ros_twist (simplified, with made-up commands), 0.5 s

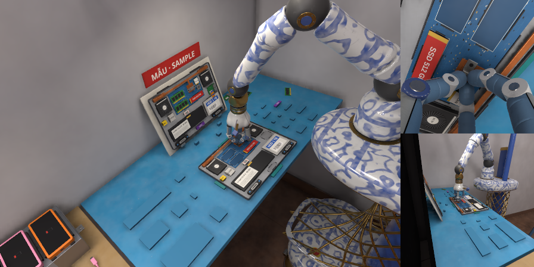R 466 179 34, 0 0 -100, 100 -2 0, 3, tips 0 -9 146, 9 4 146, -8 4 147. Base. Camera 3 794 775, 56 -49 -67, -74 -67 -12

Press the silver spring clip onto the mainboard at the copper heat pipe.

twist: {linear: {x: 0.000, y: 0.000, z: -0.006}, angular: {x: 0.00, y: 0.00, z: 0.00}}
gripper: {position: 0.000}
thumb: {thumb_x: 0.000, thumb_y: 0.000, thumb_z: 0.000}
index: {index_x: 0.000, index_y: 0.000, index_z: 0.000}
middle: {middle_x: 0.000, middle_y: 0.000, middle_z: 0.000}
cmd_vel: {linear: {x: 0.000, y: 0.000}, angular: {z: 0.000}}
